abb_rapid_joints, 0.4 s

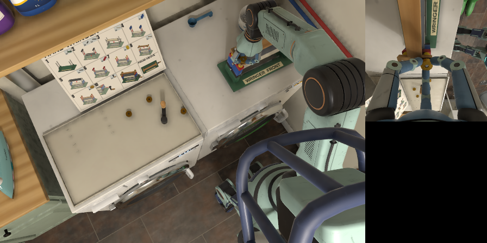R joints 14 17 99 2 57 -163, 463 -115 199, 0 0 -100, -85 53 0, 19, tips 0 -17 145, 16 9 145, -16 8 145. Torso joints 287. Base. Camera 125 349 1125, 25 -15 -96, -51 -86 0
MoveAbsJ [14.2,17.3,99.1,2.4,56.5,-163.2], vmax, fine, tool0;
g_MoveTo 19.3;
Set_thumb [0.0,-16.6,144.8];
Set_index [16.1,9.2,145.0];
Set_middle [-15.8,8.2,145.1];
Set_torso [286.5];
Set_base [0.0,0.0,0.0];

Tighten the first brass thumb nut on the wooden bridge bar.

MoveAbsJ [14.1,17.2,99.4,2.3,56.2,-134.5], vmax, fine, tool0;
g_MoveTo 4.3;
Set_thumb [0.0,-6.7,140.0];
Set_index [1.2,0.3,137.1];
Set_middle [0.2,0.3,136.1];
Set_base [-0.2,-0.1,0.0];
